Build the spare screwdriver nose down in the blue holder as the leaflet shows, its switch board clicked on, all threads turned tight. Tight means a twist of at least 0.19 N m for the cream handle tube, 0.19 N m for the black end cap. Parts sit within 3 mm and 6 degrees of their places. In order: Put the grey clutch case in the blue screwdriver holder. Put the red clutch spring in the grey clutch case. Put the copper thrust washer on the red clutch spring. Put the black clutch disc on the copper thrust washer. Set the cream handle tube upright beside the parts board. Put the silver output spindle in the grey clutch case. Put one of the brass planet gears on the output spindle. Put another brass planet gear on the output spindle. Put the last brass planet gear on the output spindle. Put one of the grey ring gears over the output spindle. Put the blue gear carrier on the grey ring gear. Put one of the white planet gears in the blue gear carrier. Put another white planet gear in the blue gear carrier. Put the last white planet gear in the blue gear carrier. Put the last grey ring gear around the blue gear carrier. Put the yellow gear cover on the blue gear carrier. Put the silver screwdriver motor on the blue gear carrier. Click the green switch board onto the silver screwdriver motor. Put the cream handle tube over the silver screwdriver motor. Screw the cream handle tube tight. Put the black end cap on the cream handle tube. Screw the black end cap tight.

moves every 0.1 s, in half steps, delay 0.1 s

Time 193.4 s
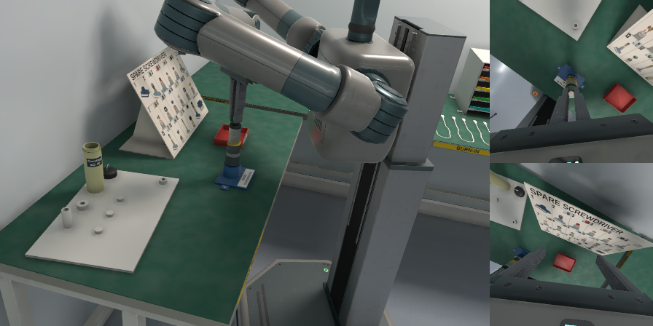C529 R460594606500600500493500600128e510553668 L507624539500600500445500583026e480541460

L501498497
L501496497
L501480497
L496460495500498500500
L475446487500492500500
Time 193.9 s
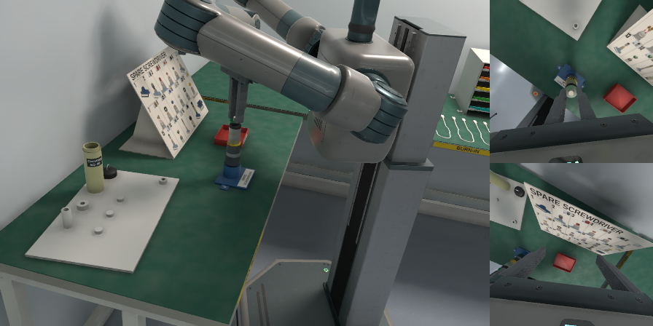C529 R460594606500600500493500600128e510553668 L507623539500600500445500583026e481539460

L447444480500484500511
L420456467500472500500
L399470462500464500516e508498441
L391486458500456500500
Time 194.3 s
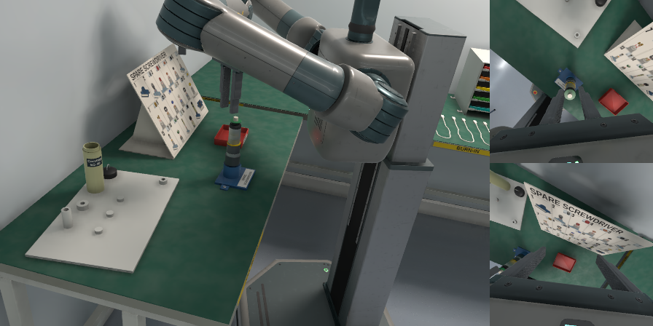C529 R460594606500600500493500600128e510553668 L497614536500600500436500577047e483537451

L387496457501454502510
L387504457501454502500
L387508457501454502500
L389512456501454502500
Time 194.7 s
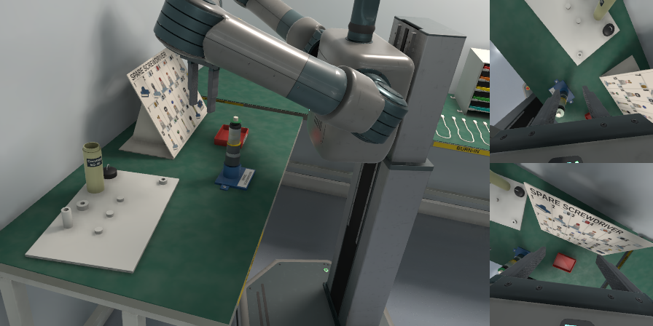C529 R460594606500600500493500600128e510553668 L478614529501600500418500557057e483540443

L389514456501454502500e498518480
L389516456499454503500e496518487
L387516457499454503500e494518494
L390518458501454502500e491524499
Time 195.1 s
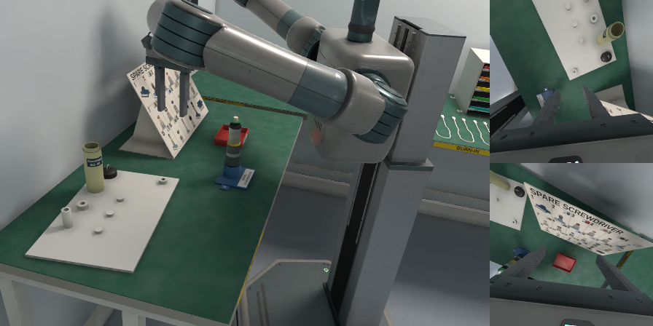C529 R460594606500600500493500600128e510553668 L458616522501600500406500533057e482543440

L390520458501454502500
L390522458501454502500
L390522458501454502500
L390526458499454503500
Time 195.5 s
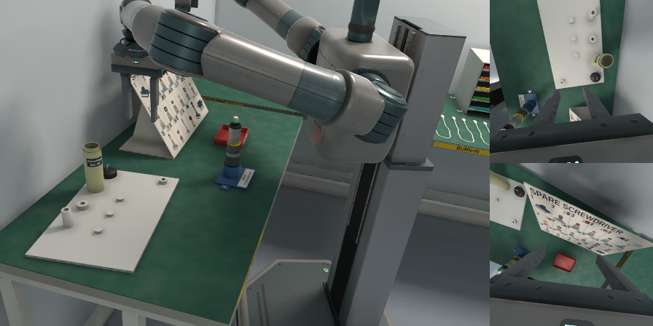C529 R460594606500600500493500600128e510553668 L439620515501600500400501506057e481548441

L391530458499454503500
L396536460499460503500
L404542464501466502500
L431546474501478502500
